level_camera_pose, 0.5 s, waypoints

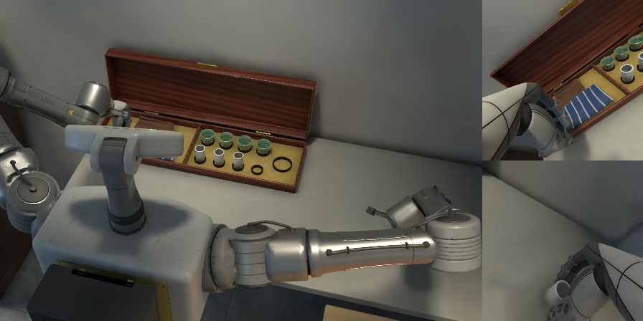R 473 1335 1008, -1 100 0, 55 0 84, 45, tips 13 20 134, 25 81 135, 7 81 135, -11 43 71. L -340 1220 1286, -2 100 -9, -23 -9 -97, 9, tips 17 -38 135, 24 -63 135, 6 -63 136, -11 -64 132. Base. Camera 1382, 1 72 70, 100 -2 0
R618834502499600500555500584045t500500500i500500500m500500500r500500500 L415805571498600491477491403009t500500500i500500500m500500500r500500500 B500500500

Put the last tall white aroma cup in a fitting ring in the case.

R618835502500600500555500584036t501506500i500495500m500495500
